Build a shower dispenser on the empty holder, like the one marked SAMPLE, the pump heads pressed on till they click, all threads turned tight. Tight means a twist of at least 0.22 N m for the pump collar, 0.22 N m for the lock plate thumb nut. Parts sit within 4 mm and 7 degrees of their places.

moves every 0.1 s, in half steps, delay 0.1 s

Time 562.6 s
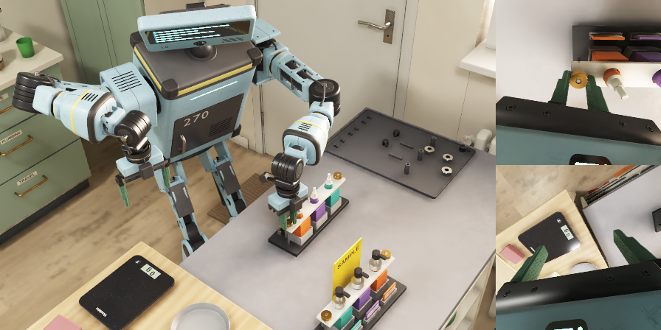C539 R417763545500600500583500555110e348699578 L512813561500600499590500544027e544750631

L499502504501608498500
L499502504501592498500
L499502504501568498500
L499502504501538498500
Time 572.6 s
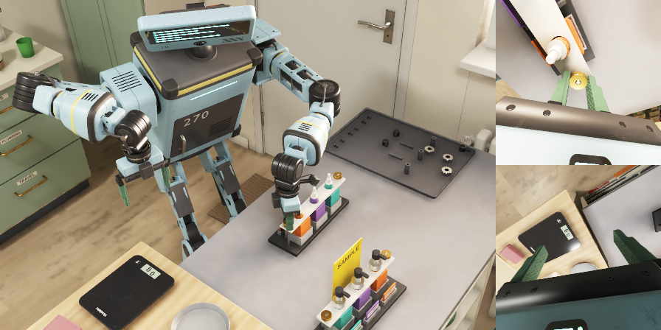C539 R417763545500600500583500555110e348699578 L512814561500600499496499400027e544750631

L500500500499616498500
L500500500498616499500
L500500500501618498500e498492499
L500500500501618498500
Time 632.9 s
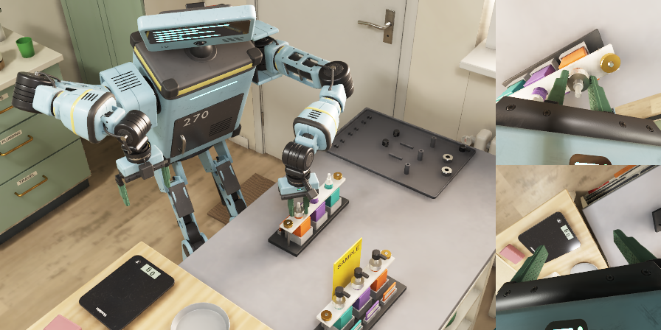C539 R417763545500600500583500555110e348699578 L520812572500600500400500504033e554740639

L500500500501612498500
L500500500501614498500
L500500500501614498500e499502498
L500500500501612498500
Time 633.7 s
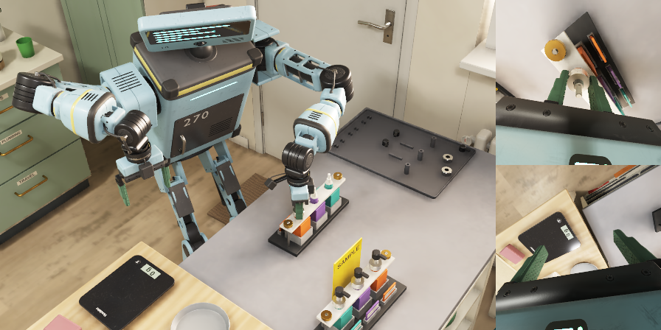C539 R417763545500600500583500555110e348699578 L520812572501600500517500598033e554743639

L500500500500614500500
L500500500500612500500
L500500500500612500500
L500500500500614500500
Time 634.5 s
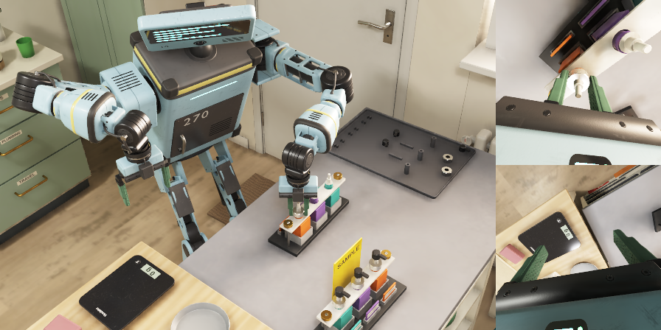C539 R417763545500600500583500555110e348699578 L520812572501600500598499480033e554744639

hold
hold
hold
L500500500500474500510
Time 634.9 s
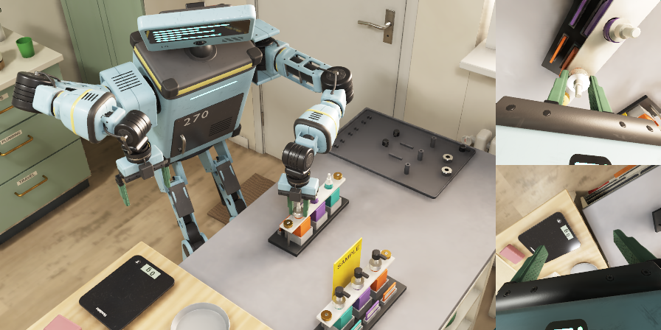C539 R417763545500600500583500555110e348699578 L520812572501600500595499470033e554744639

L500500500500444500509
L500500500500416500500
L500500500500398500500e499494498
L500500500500390500500
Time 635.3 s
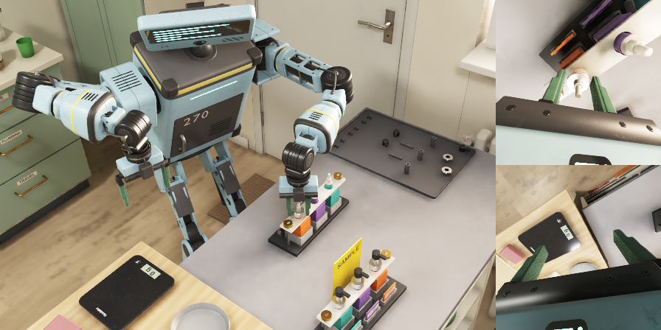C539 R417763545500600500583500555110e348699578 L520812572501600500600499507042e554744639

L500498500500388500500
L500498500500386500500
L500500500500386500500e498492499
L500500500500388500500
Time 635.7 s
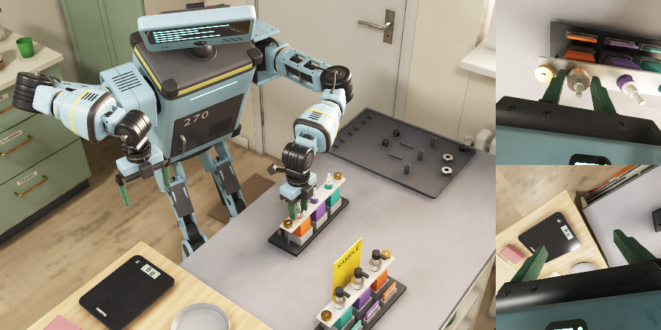C539 R417763545500600500583500555110e348699578 L520812572501600500561499579042e554743639

L501500498498388499500
L500502500498386499500
L500500500500386500500
L500500500499388502500e500492500
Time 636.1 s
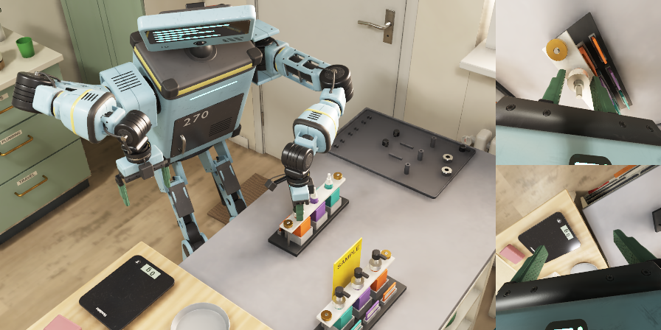C539 R417763545500600500583500555110e348699578 L520812572501600500470500595042e554742639

L500500500498388501500
L500498500498388499500
L500498500500388500500
L500500500500386500500
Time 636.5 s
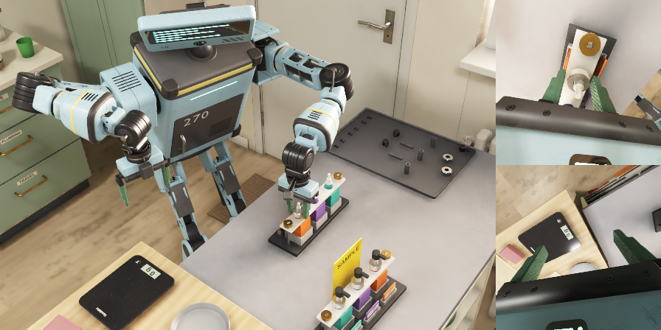C539 R417763545500600500583500555110e348699578 L520812572501600500413501550042e554741639

L500502500500386500500e498492499
L500500500500388500500
L500500500500388500500
L500500500500388500500
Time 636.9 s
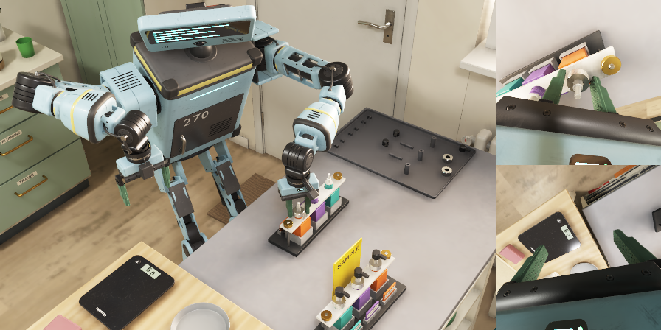C539 R417763545500600500583500555110e348699578 L520812572501600500409501458042e553740638

L500500500498386499500e498488499
L500500500498386499500
L500500500499392502500
L500500500499410502500
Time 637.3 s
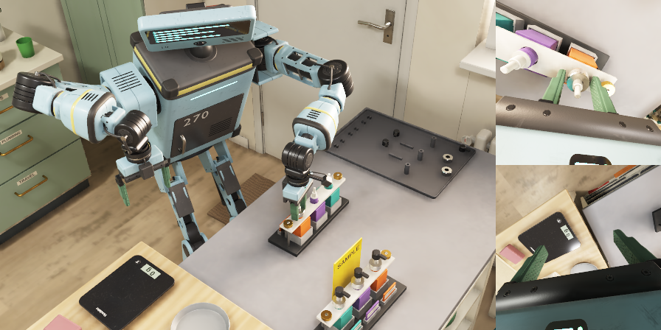C539 R417763545500600500583500555110e348699578 L520812572501600499472500404042e553738638

L500500500500436500460
L498500499500488500460
L498500499500542500467
L498500499500582500500e500500500
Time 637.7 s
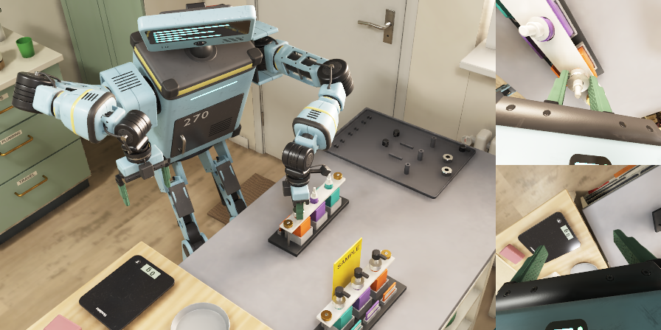C539 R417763545500600500583500555110e348699578 L520812572501600500500500400033e553738638

L498500499500606500500
L498500499500616500500
L500500500500616500500
L500500500501616498500
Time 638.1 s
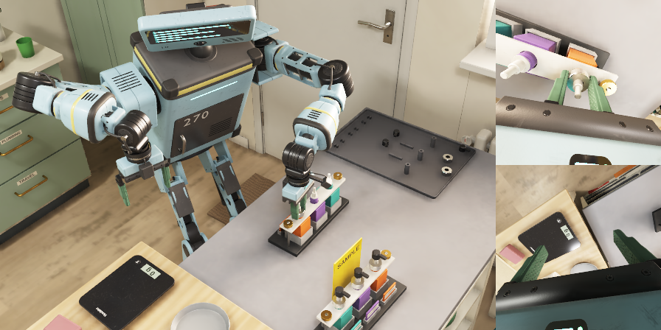C539 R417763545500600500583500555110e348699578 L520813572500600500429500430033e553739639

L500500500501616498500
L500500500501616498500
L500500500501616498500e498498499
L500500500501616498500
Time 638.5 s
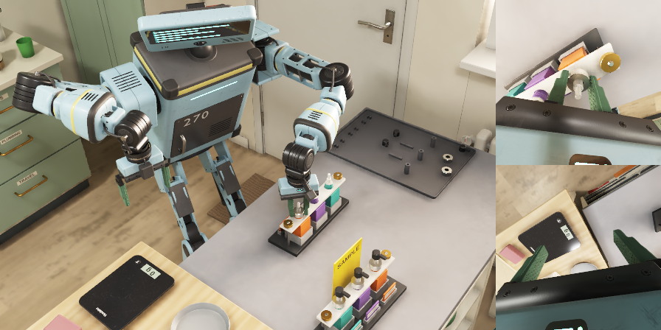C539 R417763545500600500583500555110e348699578 L520813572500600500400500509033e554741639

L500500500501616498500
L500500500501616498500
L500500500501616498500
L500500500501616498500
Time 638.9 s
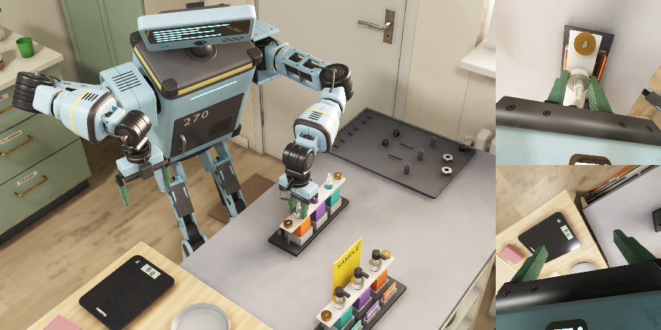C539 R417763545500600500583500555110e348699578 L520813572500600500443500582033e554742639

L500500500499616498500
L500500500498616499500
L501500498500616500500e500498500
L501500498500618500500
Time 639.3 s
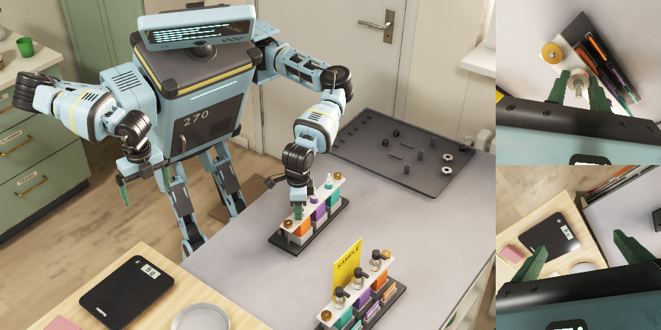C539 R417763545500600500583500555110e348699578 L520813572501600500526500597033e554743639

L501500498500616500500
L500500500500596500500
L500500500501574498500
L500500500500542500500
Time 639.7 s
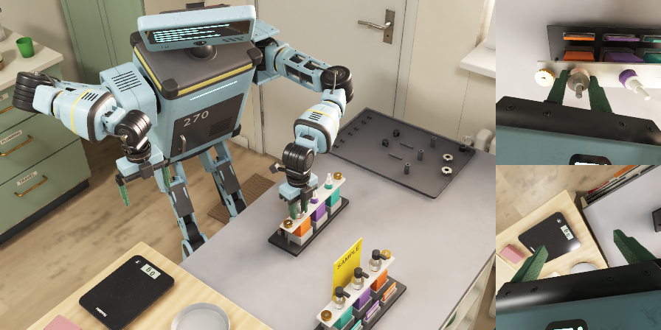C539 R417763545500600500583500555110e348699578 L520813571501600500582500557034e554744639

hold
L500500500500504500500
hold
L500500500500502500510
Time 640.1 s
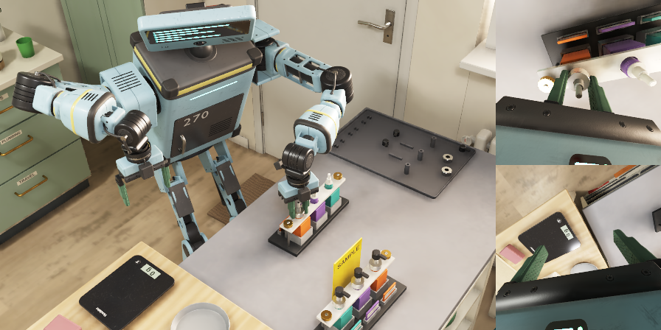C539 R417763545500600500583500555110e348699578 L520813571501600500591499542034e554744639

L500500500500502500509
hold
hold
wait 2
L500488500
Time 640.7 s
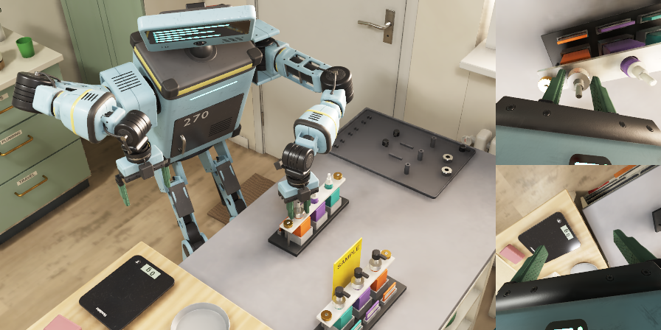C539 R417763545500600500583500555110e348699578 L520813571501600500591499541043e554744639

L500472500
L500450500
L499438502
L500446500
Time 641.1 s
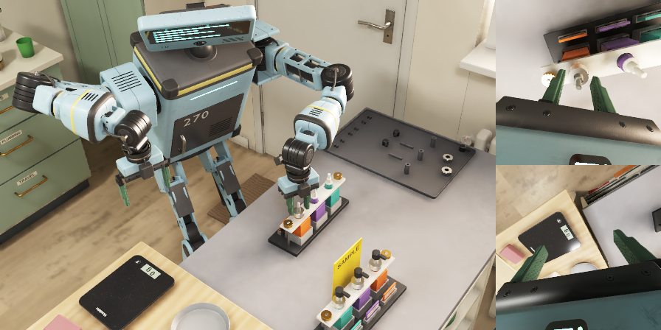C539 R417763545500600500583500555110e348699578 L520805571501600499591500541043e555739640

L500464500
L500484500
hold
L500500500
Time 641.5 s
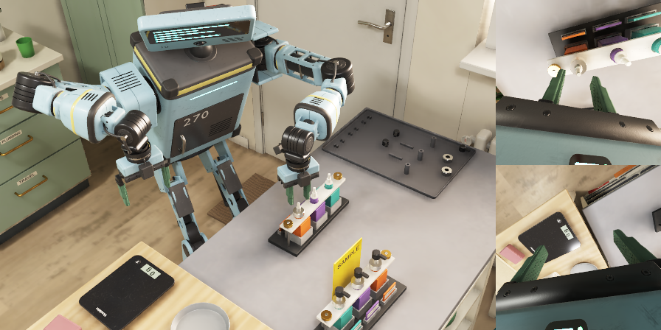C539 R417763545500600500583500555110e348699578 L520798572501600500591499541043e555737640

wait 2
B498504496
B494510490
B490516483
B486522477
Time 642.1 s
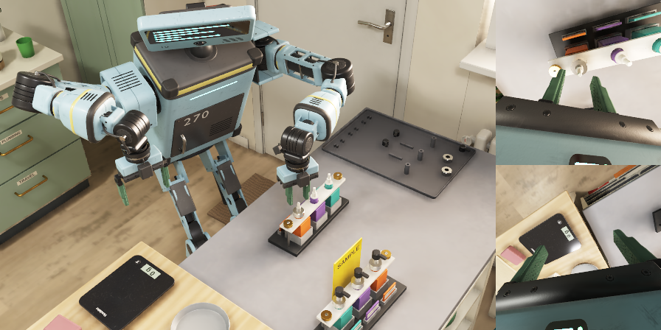C539 R415763548500600501584500553110e347699584 L519799572501600500592499539043e555737641

B483527471
B481531467
B480534465
B480535464
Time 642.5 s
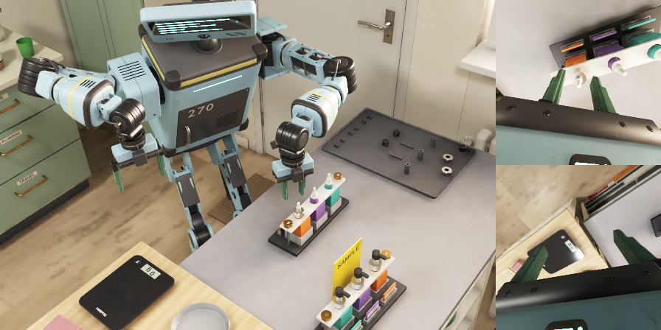C539 R410763564500600500589500546110e345699607 L516798579501600500595499531043e558737643

B480535463
B481533465
B482529469
B484525473
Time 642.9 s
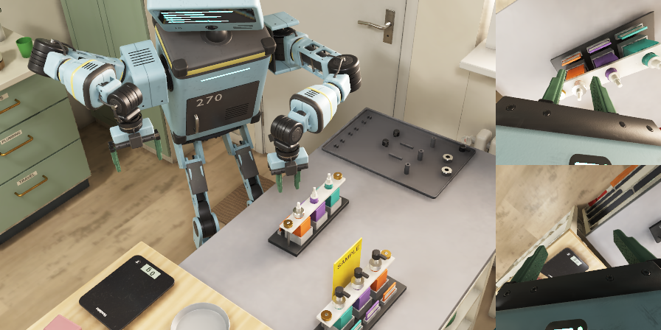C539 R406763583500600500593500536110e346699632 L513798586501600499598499520043e562737646

B488520478
B492514485
B496507492
B502504498
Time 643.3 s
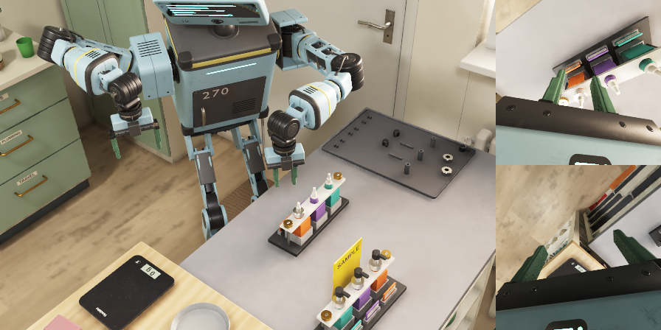C539 R405762593500600500595500530110e347699644 L512798590501600499599500514043e563737646

B511506500
B517510500
B516510500
hold
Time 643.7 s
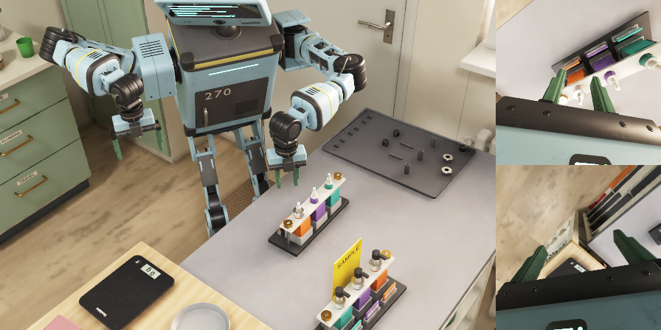C539 R408763589500600500595500530110e352699639 L515798586501600499599499514043e568737642

hold
hold
hold
hold
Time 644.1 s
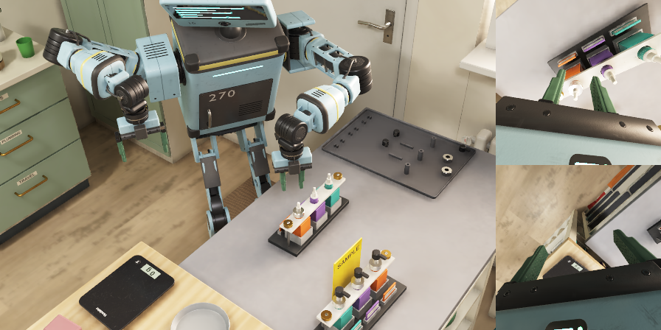C539 R409763589500600500595500530110e352699639 L516798586501600499599499514043e568737642

hold
hold
hold
L502488501500498500500
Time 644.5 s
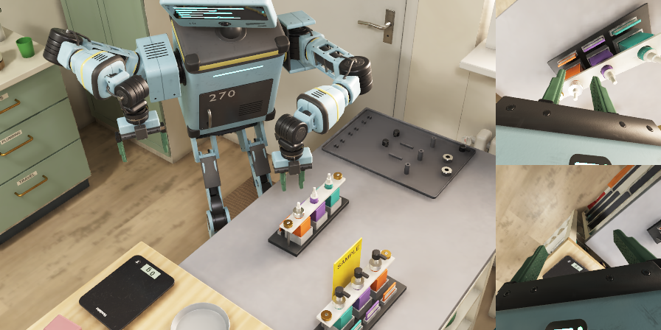C539 R410763588500600500595500530110e352699639 L516798585501600499599499514043e568737642

L512476501500492500500
L534472505500476500500
L558476507500460500504
L584490512500444500500
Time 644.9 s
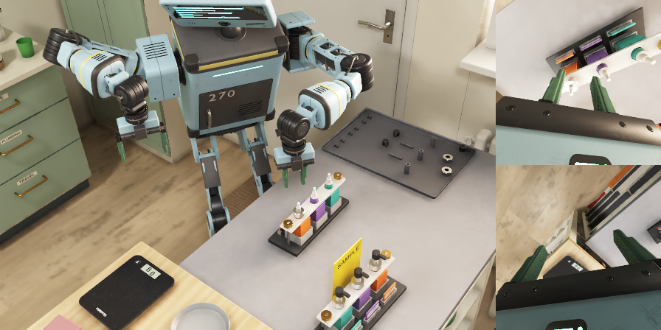C539 R410763588500600500595500530110e352699639 L521794586501600499596499527043e573734645

L600506514500432500500
L606520516500426500500
L603526517502426501500
L603528519502426501500e550504546
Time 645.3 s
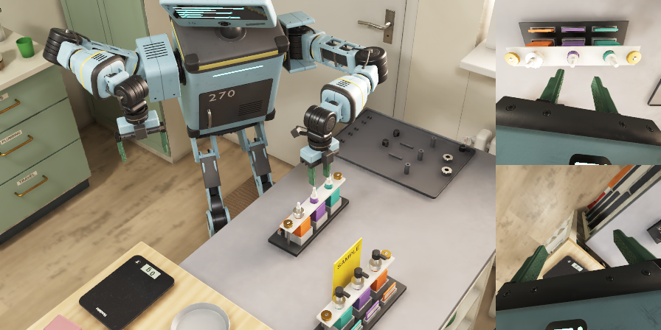C539 R410763588500600500595500530110e352699639 L543796589501600499571500571047e586736655

L602528521500426500500
L603528525500426500500
L602530529500428500500
L599528531500426500500
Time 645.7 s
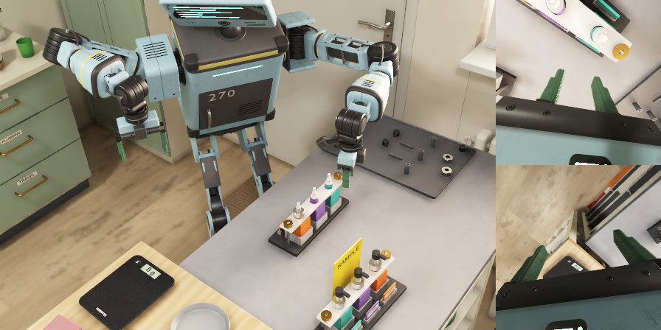C539 R410763588500600500595500530110e352699639 L565802594500600500522500598047e597738666

L596528534500426500500
L597528538500426500500
L597528540501426498500
L596528544501426498500e526504550
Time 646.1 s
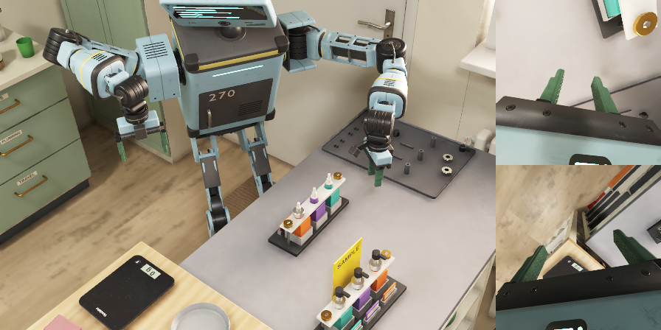C539 R410763588500600500595500530110e352699639 L584807601500600500473500596047e603741675

L593530546500426500500
L593528548500424500500
L592528549500424500500
L590528551501426498500
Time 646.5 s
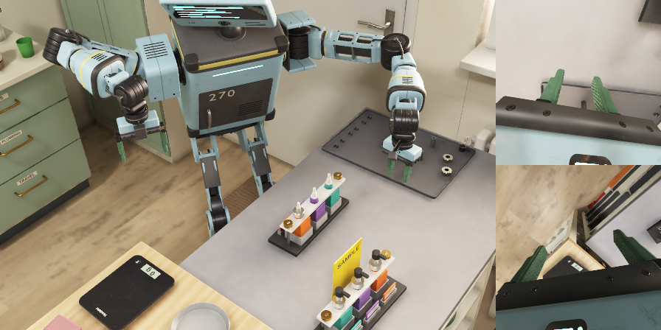C539 R410763588500600500595500530110e352699639 L605814611500600500425500566047e608743686

L589528555501428498500
L588528557500428500500
L588528559500426500500
L586528558501426498500
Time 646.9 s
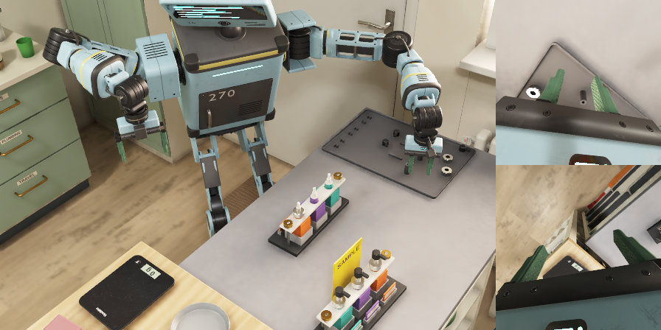C539 R410763588500600500595500530110e352699639 L627821624500600501400499509047e612747698

L583528560501428498500e505504528
L576524557500434500500
L567522551500442500500
L549518540501456498500
